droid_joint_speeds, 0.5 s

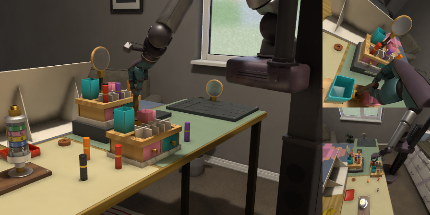R joints -70 40 -12 110 113 -32 -52, 386 353 206, 6 0 -100, 99 -12 6, 0, tips 18 37 124, 17 58 125, 6 45 62, -10 43 56, -22 42 51. Torso joints 842. Base. Camera -599 1088 452, 73 -64 -24, -65 -76 1

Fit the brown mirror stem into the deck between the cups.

[0.00, 0.00, 0.00, 0.00, -0.01, 0.00, 0.01, 1.00, 0.000, 0.000, 0.000, 0.000, 0.000, 0.000, 0.000, 0.000, 0.000, 0.000, 0.000, 0.000, 0.000, 0.000, 0.000, 0.000, 0.000, 0.000, 0.000]
